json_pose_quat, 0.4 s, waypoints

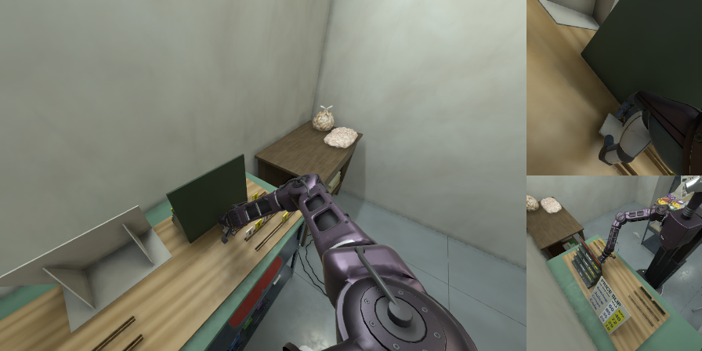R 566 -192 26, 3 -12 -99, 96 28 0, 20, tips 14 17 91, 14 60 92, 5 38 55, -8 35 49, -18 34 44. Base. Camera 121 -54 682, 63 -46 -63, -59 -81 0
{"arm": {"position": [0.566, -0.192, 0.026], "rotation": [0.050, 0.599, 0.798, -0.039], "gripper": 0.020, "thumb": [0.014, 0.017, 0.091], "index": [0.014, 0.060, 0.092], "middle": [0.005, 0.038, 0.055], "ring": [-0.008, 0.035, 0.049], "little": [-0.018, 0.034, 0.044]}, "base": [0.000, 0.000, 0.000]}

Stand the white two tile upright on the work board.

{"arm": {"position": [0.567, -0.193, 0.065], "gripper": 0.016, "thumb": [0.014, 0.018, 0.090], "index": [0.014, 0.057, 0.091], "middle": [0.005, 0.037, 0.057], "ring": [-0.008, 0.036, 0.049], "little": [-0.018, 0.035, 0.045]}}
